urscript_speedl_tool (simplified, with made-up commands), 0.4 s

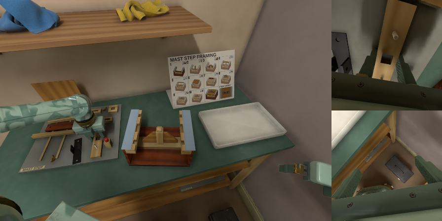R 417 444 159, 14 91 40, 94 1 -34, 110. L -308 563 366, 0 100 0, 98 0 20, 38. Base. Head 20 46. Camera 587, 0 72 69, 100 0 0

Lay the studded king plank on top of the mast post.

right: speedl(in_tool([0.000, 0.000, 0.000, 0.00, 0.00, 0.00]), a=5)
right: rq_move(0)
left: speedl(in_tool([-0.017, 0.003, -0.092, 0.00, -0.01, -0.20]), a=5)
left: rq_move(255)
set_base([0.000, 0.000, 0.000])
set_head([0.00, 0.00])
